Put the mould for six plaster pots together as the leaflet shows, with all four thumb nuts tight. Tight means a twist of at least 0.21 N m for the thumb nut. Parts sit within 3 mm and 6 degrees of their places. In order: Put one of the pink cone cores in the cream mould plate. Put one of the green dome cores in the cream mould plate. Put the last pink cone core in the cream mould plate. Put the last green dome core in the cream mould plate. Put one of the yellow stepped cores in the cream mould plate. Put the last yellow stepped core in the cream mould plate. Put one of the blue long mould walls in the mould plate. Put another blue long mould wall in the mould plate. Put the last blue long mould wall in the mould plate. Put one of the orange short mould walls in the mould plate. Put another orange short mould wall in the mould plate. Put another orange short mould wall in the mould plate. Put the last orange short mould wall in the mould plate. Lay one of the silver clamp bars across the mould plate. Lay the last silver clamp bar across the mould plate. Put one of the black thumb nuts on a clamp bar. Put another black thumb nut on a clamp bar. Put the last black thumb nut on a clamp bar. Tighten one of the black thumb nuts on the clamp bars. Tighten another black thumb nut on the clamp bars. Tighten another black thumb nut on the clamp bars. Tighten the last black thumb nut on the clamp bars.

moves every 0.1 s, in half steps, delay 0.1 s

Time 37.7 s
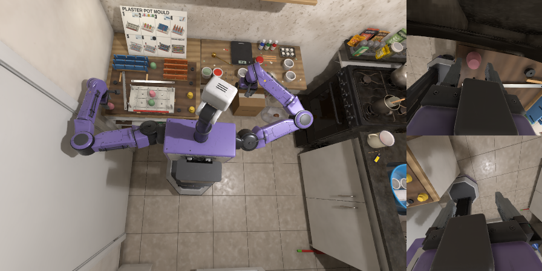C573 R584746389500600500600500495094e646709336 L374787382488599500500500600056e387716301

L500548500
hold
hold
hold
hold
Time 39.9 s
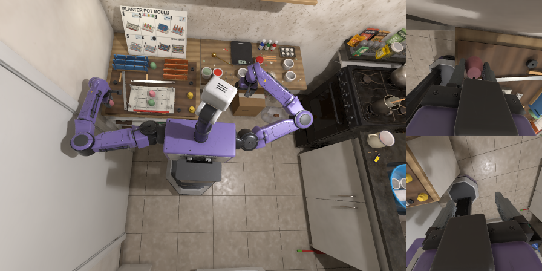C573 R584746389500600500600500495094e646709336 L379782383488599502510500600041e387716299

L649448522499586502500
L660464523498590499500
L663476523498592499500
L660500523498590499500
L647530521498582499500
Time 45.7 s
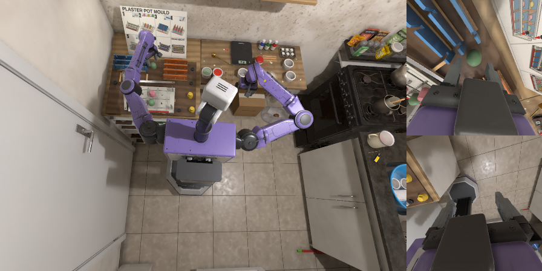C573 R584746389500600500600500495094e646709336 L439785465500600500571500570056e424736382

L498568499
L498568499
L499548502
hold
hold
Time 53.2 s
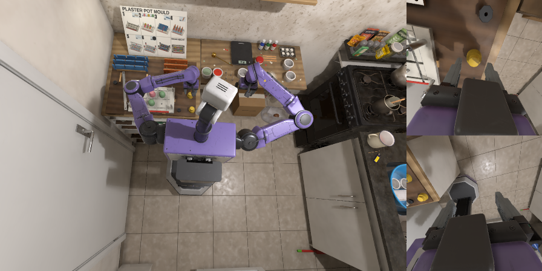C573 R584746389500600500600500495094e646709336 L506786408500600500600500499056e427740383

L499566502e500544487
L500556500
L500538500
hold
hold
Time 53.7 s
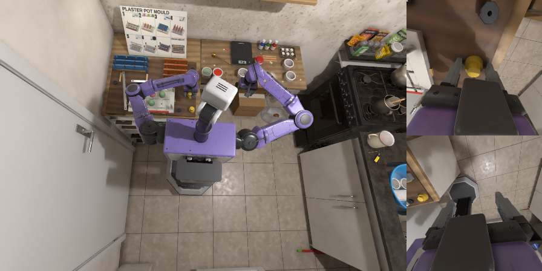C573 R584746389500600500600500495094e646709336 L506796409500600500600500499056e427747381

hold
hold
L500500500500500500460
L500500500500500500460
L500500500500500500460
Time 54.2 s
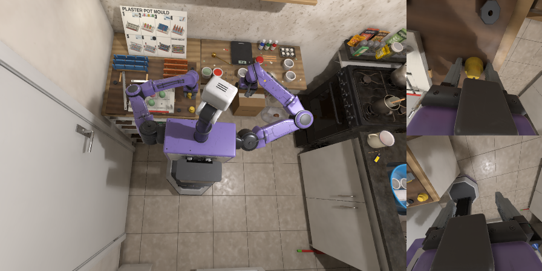C573 R584746389500600500600500495094e646709336 L506797409500600500600500499042e427747381

L500500500500500500490
L500500500500500500490
L500500500500500500490
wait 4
L500476500
L497446500e497472508
L489404502e486446509
L473378500e474430505
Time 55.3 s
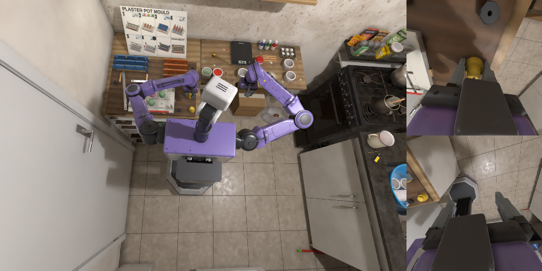C573 R584746389500600500600500495094e646709336 L506795409500600500600500499041e427746381

L440378497e450428490
L401396495e418434466
L366432494e397462440
L344464495
L334490495
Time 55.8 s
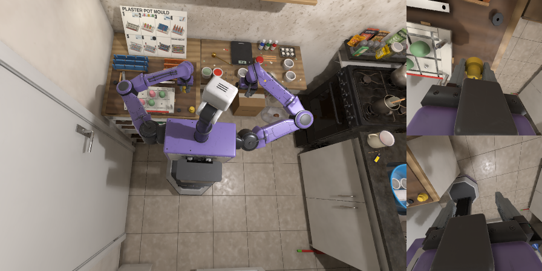C573 R584746389500600500600500495094e646709336 L495775409500600501600500499041e417734378

L329502494e388494390
L329508494e400496384
L328510493e408494376
L328508493e423486377
L328510493
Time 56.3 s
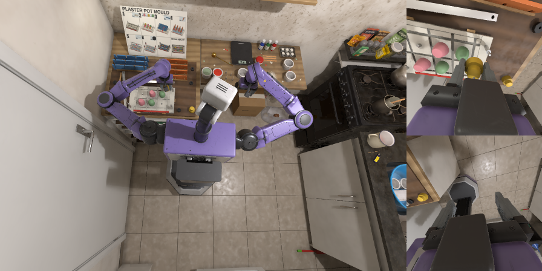C573 R584746389500600500600500495094e646709336 L464774408500600501600500499041e397733359

L328514493
L335522493
L361546495
L394568495500500500500
L432574497
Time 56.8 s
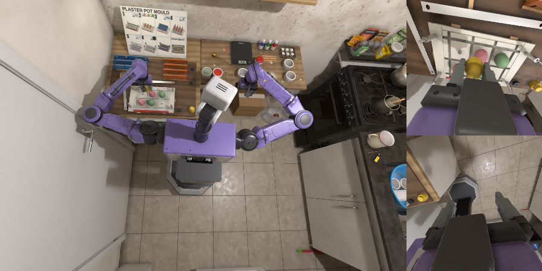C573 R584746389500600500600500495094e646709336 L434777407500600500600500499041e387728337

L464564498
L486542499
hold
hold
hold
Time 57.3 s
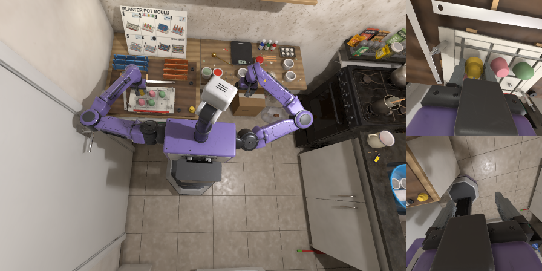C573 R584746389500600500600500495094e646709336 L425788406500600500600500499041e386728332

hold
L500500500
L500502500
L500508500
L500518500
L500526500
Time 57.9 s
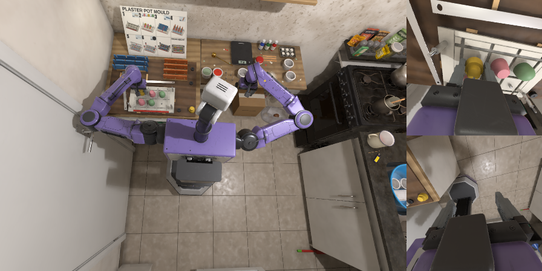C573 R584746389500600500600500495094e646709336 L425789406500600500600500499041e386728332

L500528500
L500522500
hold
hold
L501502498
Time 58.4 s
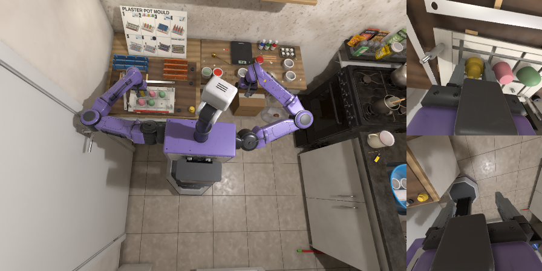C573 R584746389500600500600500495094e646709336 L425793406500600500600500499041e386729333

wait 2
L501502498500500500515
L501502498500500500510
L500496500
L500472500
L503442500
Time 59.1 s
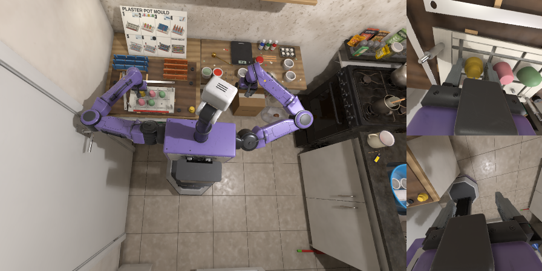C573 R584746389500600500600500495094e646709336 L425793406500600500600500499051e386729333

L515404496
L536382489500500500505
L574402478
L617440465
L648480456e521522566
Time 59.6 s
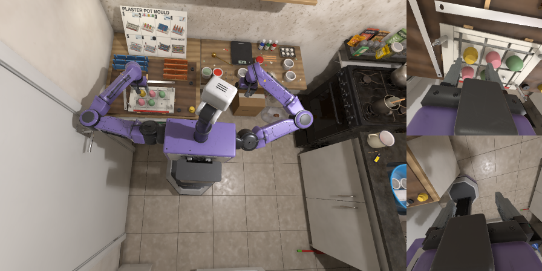C573 R584746389500600500600500495094e646709336 L429778405500600501600500499056e386727333

L662502452e527534580
L669512449
L670516448
L670516448
L670516448e578530622
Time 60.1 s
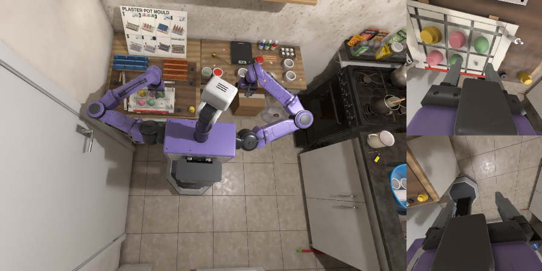C573 R584746389500600500600500495094e646709336 L458777397499600500600501499056e391732348

L671516449e598530626
L671516449e613526626
L671516449e630518620
L666518450e635516607
L641528456e624522581
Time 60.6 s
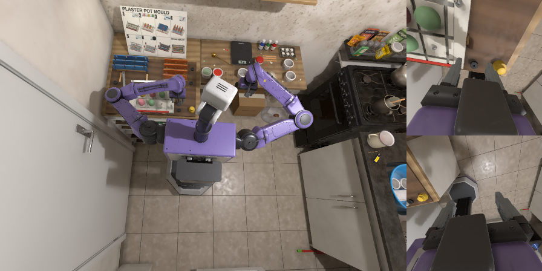C573 R584746389500600500600500495094e646709336 L490780388499600500600501499056e409737371

L608536466
L568532479
hold
hold
hold
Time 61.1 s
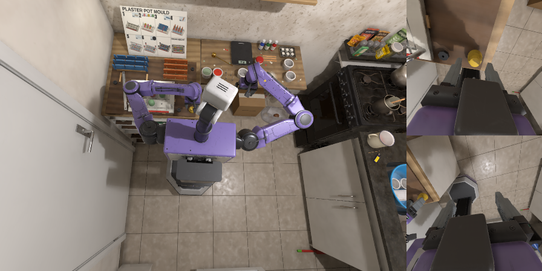C573 R584746389500600500600500495094e646709336 L509785382499600500600501499056e426740382

hold
hold
L497526500
L497552500
L496568499e493550482
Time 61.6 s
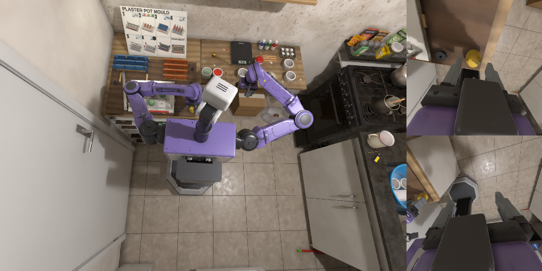C573 R584746389500600500600500495094e646709336 L510787382500600500600500499056e427741382

L497566500
L497548500
hold
hold
hold
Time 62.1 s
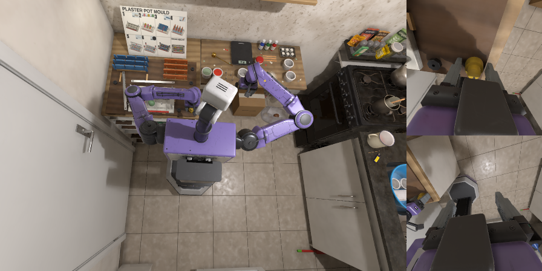C573 R584746389500600500600500495094e646709336 L509797382500600500600500499056e426748380

hold
L500500500500500500460
L500500500500500500460
L500500500500500500460
L501500498500500500490
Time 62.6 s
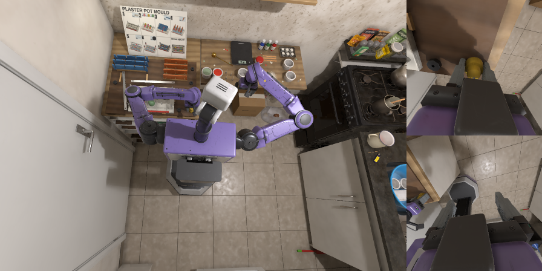C573 R584746389500600500600500495094e646709336 L509797382500600500600500499041e426748380

L501500498500500500490
L501500498500500500490
L500500500
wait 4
L498476499
L494450501e496468509
L479412504e481444508
L458388506e460426500
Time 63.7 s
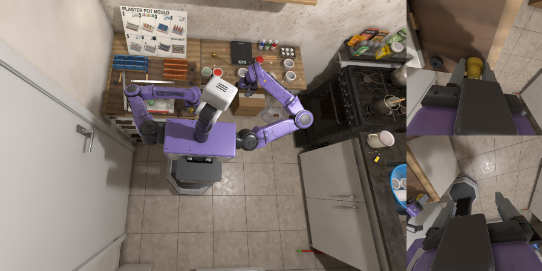C573 R584746389500600500600500495094e646709336 L509793382500600501600500499041e426747380

L423386512e430426477
L391400515e405432450
L364426520e382450421
L348448523e376466396
L338464525e376474376
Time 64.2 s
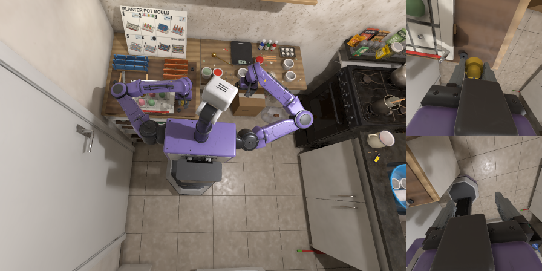C573 R584746389500600500600500495094e646709336 L493775384501600501600499499041e413735375

L335476526e385480363
L339500524
L352526521
L390566517
L430594510
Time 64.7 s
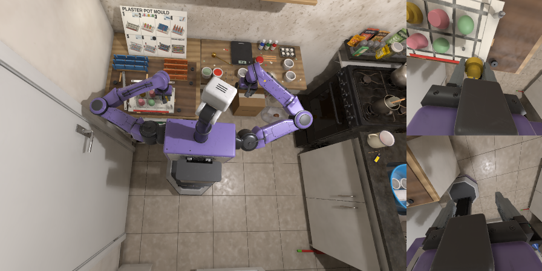C573 R584746389500600500600500495094e646710336 L464773389501600500600499499041e392731351

L466596505
L486578502
L497548500
hold
hold
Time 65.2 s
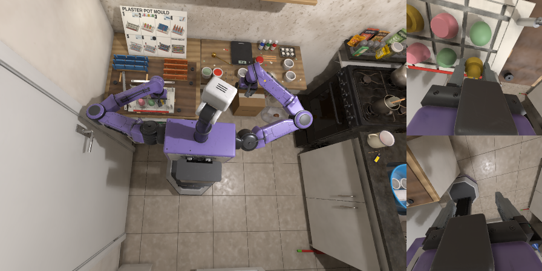C573 R584746389500600500600500495094e646710336 L458788390500600500600500499041e389733343

hold
hold
L500502500
L500504500
L500510500
L500518500
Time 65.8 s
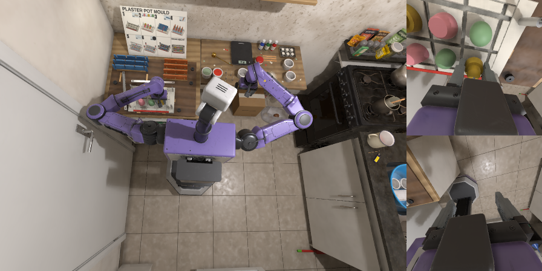C573 R584746389500600500600500495094e646710336 L458789390500600500600500499041e389733342

L500526500
L500528500
L501522498
hold
hold
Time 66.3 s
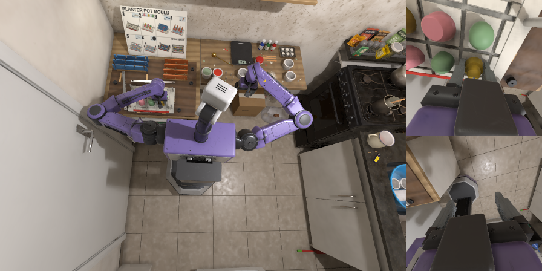C573 R584746389500600500600500495094e646710336 L458793390500600500600500499041e389734343

hold
hold
L500504500500500500514
L500504500500500500510
L500502500
hold
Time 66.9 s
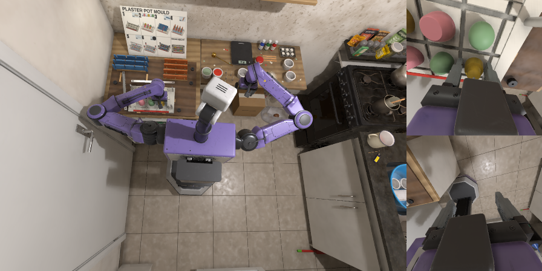C573 R584746389500600500600500495094e646710336 L458794390500600500600500499051e389734342

L500484500
L500460500
L495424506500504500500
L486390515500510500500
L465388539500526500473
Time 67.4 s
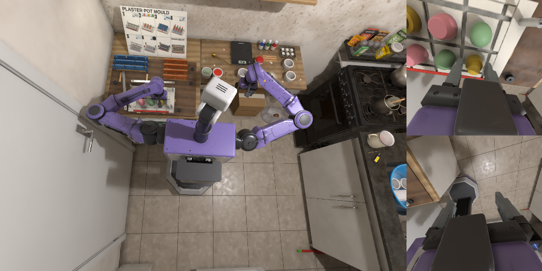C573 R584746389500600500600500495094e646710336 L458787390500600501600500499051e389733342

L436416572503548500500
L411456601504568498500
L394486620507582498500e503506500
L386502627507588498500e504514508
L384510630507590498500
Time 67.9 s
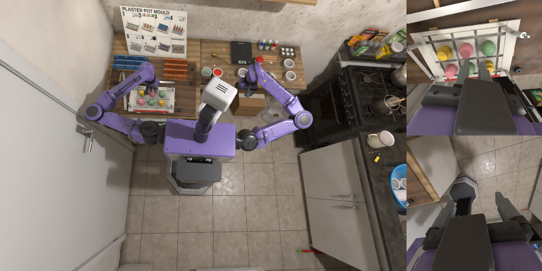C573 R584746389500600500600500495094e646710336 L445775405502600502594499465024e388729342

L384512630507592498500
L384512630507592498500
L382514629508592496500
L382514629506590495500e540532573
L381512631506590495500
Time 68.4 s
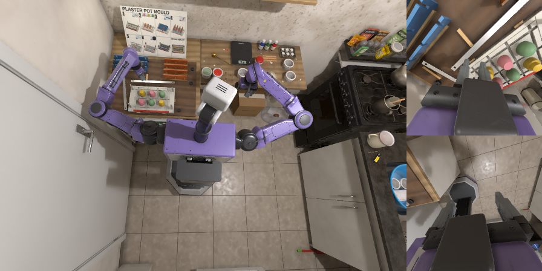C573 R584746389500600500600500495094e646710336 L424777429507600503558499419024e391733348

L385514629505590494500
L395518616504584495500e581502609
L414522598502570497500e588492602
L438522569503552500500
L463514539
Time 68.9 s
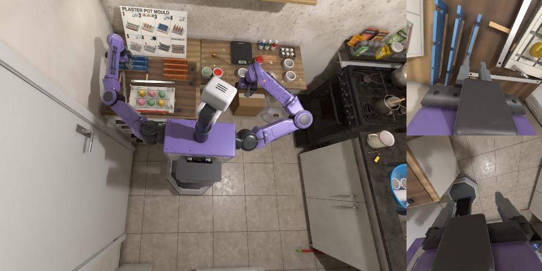C573 R584746389500600500600500495094e646710336 L404779451513599500509499400024e403736366

hold
hold
hold
hold
hold
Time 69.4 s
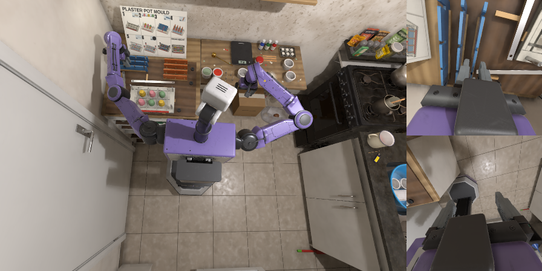C573 R584746389500600500600500495094e646710336 L401781455512599500500500400024e410735373

L502514501
L502526501
L500536500
L500536500
L500526500
L500516500
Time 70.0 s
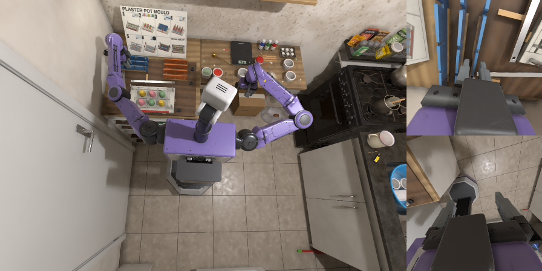C573 R584746389500600500600500495094e646710336 L401785455512599500500500400024e410736373

hold
hold
hold
L500500500501500498476
hold
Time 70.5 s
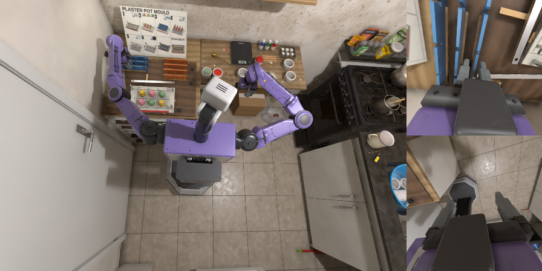C573 R584746389500600500600500495094e646710336 L401787455512599500500500400024e410737373

hold
L500500500500500500500
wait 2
L501474498
L504444495
L512406477
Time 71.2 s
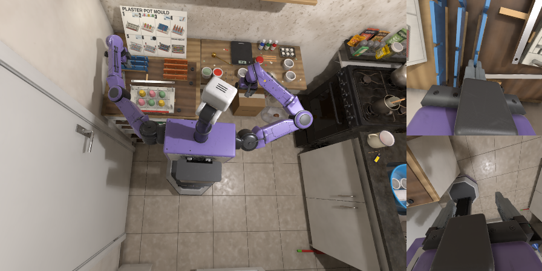C573 R584746389500600500600500495094e646710336 L401787455512599500500500400005e410737372

L528382453e453474457
L544390418
L560414387
L572446364
L582470349
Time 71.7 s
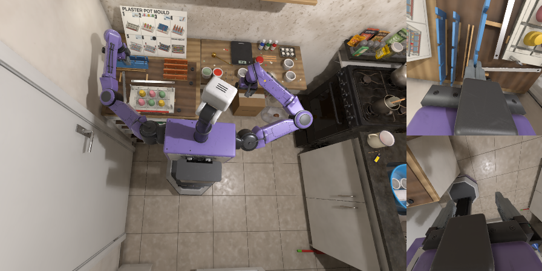C573 R584746389500600500600500495094e646710336 L406769446511599501500502400005e400732363

L587482342
L589488339
L589490339
L588490341
L588490341
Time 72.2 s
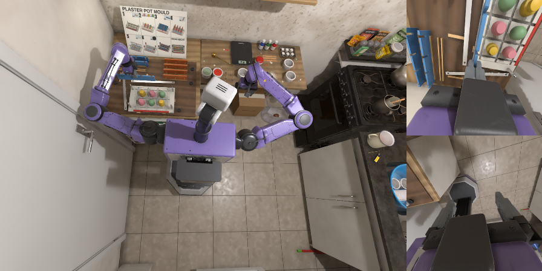C573 R584746389500600500600500495094e646710336 L421764419511599502500502400005e388728340

L587494342
L586510347
L580534357e495476404
L560572390e501478426
L539602429
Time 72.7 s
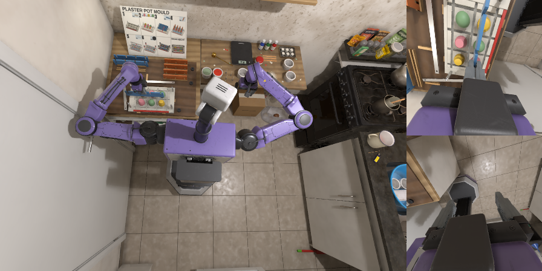C573 R584746389500600500600500495094e646710336 L437764390511599501500501400005e384723321

L519602464
L508584486
L504552495
hold
hold
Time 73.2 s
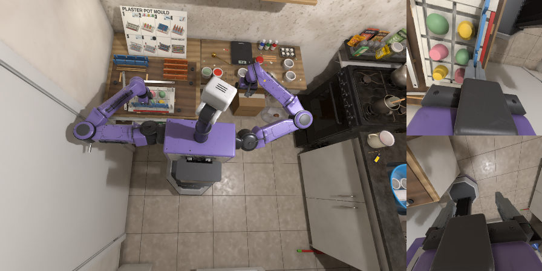C573 R584746389500600500600500495094e646710336 L442780382512599500500500400005e384722315

hold
hold
hold
L498496499
L498492499
hold
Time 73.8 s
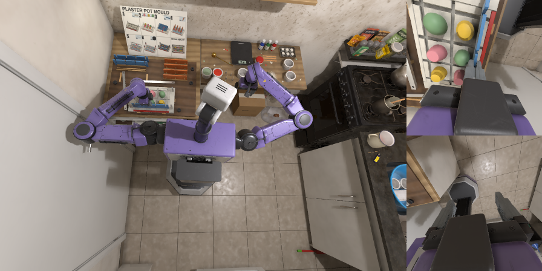C573 R584746389500600500600500495094e646710336 L442781382512599500500500400005e384722315

hold
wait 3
L503500500
L503506500
L503514500
L500522500
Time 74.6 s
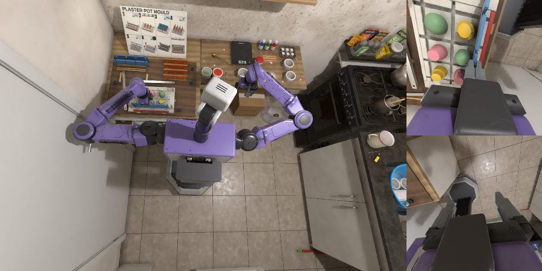C573 R584746389500600500600500495094e646710336 L442781382512599500500500400005e384722315

L500524500
L498518499
hold
hold
L503506500
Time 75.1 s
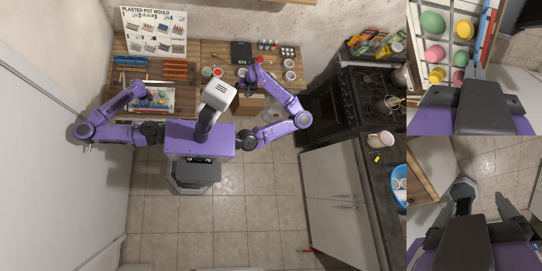C573 R584746389500600500600500495094e646710336 L441784381512599500500500400005e384722315

hold
hold
L500504500500502497515
L502504501500502497510
hold
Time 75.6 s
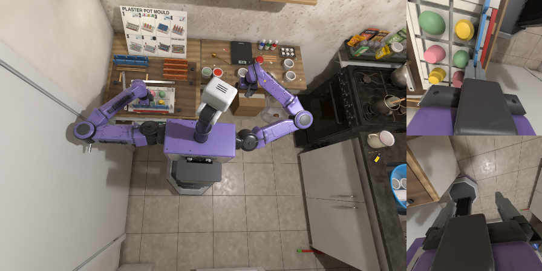C573 R584746389500600500600500495094e646710336 L442784381511599500499500400007e384722315

hold
L500494500
L489470504500498500500
L473446512500496500500
L435432533500492503500
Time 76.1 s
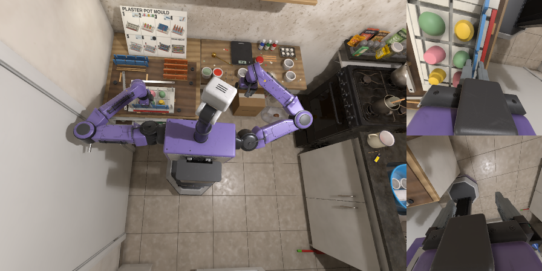C573 R584746389500600500600500495094e646710336 L442784382512599500499500400015e384722315

L395434553499488504509
L360452572499486504500
L344472580498484506500
L353492575499486504500
L376504562500488507500
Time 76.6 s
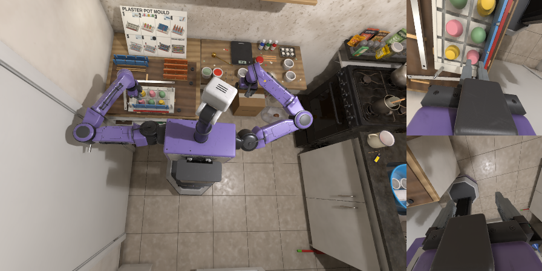C573 R584746389500600500600500495094e646710336 L424773391510599501506500400015e384722314

L417508540
hold
hold
hold
hold
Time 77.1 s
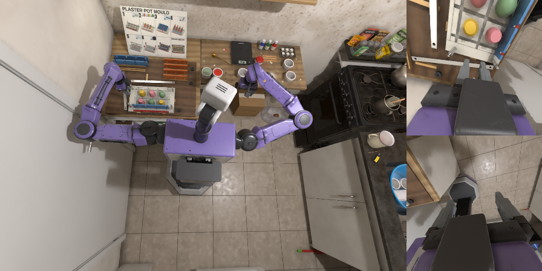C573 R584746389500600500600500495094e646710336 L408774399508600501511500401024e384723317

hold
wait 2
B500500496
B499500483
B497500464
R504500498 B496500446
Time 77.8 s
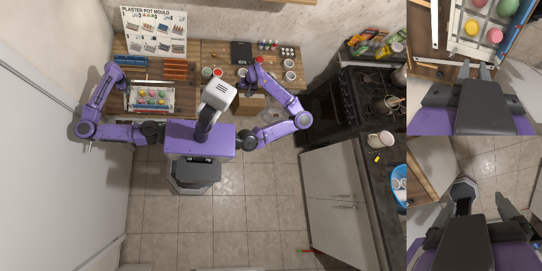C573 R585746388500600500600500494094e647710334 L409774400507600501510500400024e385723319

L504498501 B496500435
B496500431
B495500435
B496500444
B497500459
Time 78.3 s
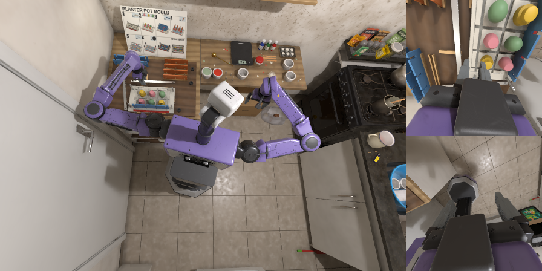C573 R603746370500600500596500473094e651710304 L433774419507600499488500401024e392723344

B498500478
L497500500
R498500503 L496500499
hold
hold
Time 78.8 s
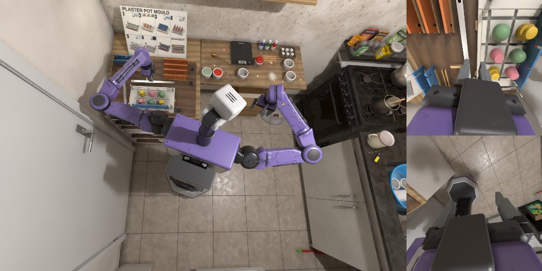C573 R608746362500600500594500465094e651710292 L442774424507600499481500402024e396723353

R500500500
hold
hold
L479504522500498500500
R500500500 L455506546500494503500
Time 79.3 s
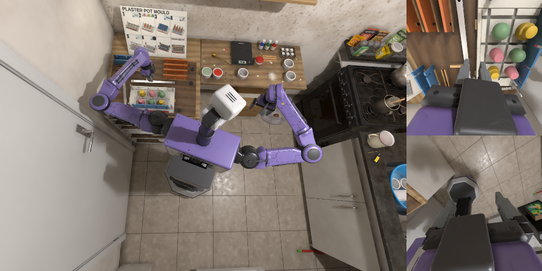C573 R608746362500600500594500465094e651710293 L442774424507600499481500402024e395723353

L421510581502490504500
L396514607501486506500
L378518626501484506500
L370520632501484508500
L366520634501484508500
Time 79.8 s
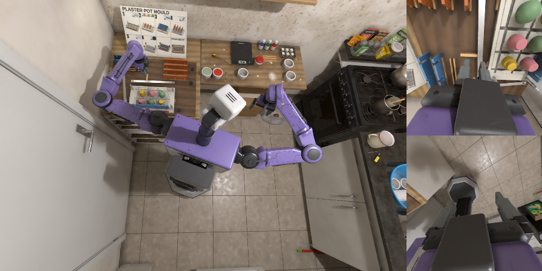C573 R608746362500600500594500465094e651710293 L429776438505600499487500401024e398725359

L367520633503484510500
L382522616502486507500
L406524595502488507500
L439520561
hold
